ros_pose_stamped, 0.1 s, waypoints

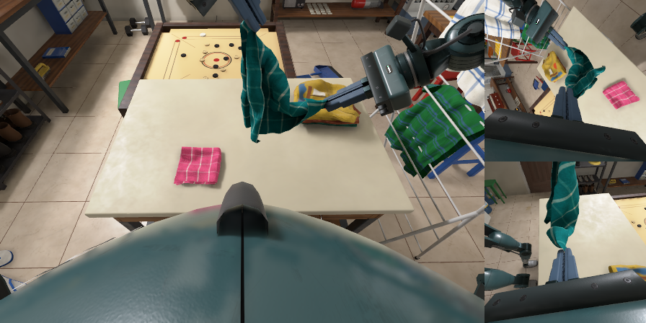R 459 -182 1047, 10 77 -63, 98 1 18, 2. L 456 -18 1207, 30 -49 -82, -42 70 -58, 2. Base. Head 0 55. Camera 101 0 1352, 57 0 -82, 0 -100 0
right_pose: {position: {x: 0.4592, y: -0.1818, z: 1.0474}, orientation: {x: -0.607, y: -0.670, z: -0.353, w: 0.242}}
right_gripper: {position: 0.0019}
left_pose: {position: {x: 0.4561, y: -0.0176, z: 1.2066}, orientation: {x: -0.253, y: 0.919, z: -0.291, w: 0.085}}
left_gripper: {position: 0.0016}
base: {forward: 0.0000, left: 0.0000, turn_left: 0.000}
head: {pan: 0.001, tilt: 0.961}

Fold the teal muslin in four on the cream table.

right_pose: {position: {x: 0.4588, y: -0.1818, z: 1.0481}, orientation: {x: -0.606, y: -0.671, z: -0.353, w: 0.239}}
right_gripper: {position: 0.0026}
left_pose: {position: {x: 0.4559, y: -0.0176, z: 1.2073}, orientation: {x: -0.253, y: 0.919, z: -0.290, w: 0.085}}
left_gripper: {position: 0.0001}
base: {forward: 0.0000, left: -0.0003, turn_left: 0.000}
head: {pan: -0.011, tilt: 0.950}
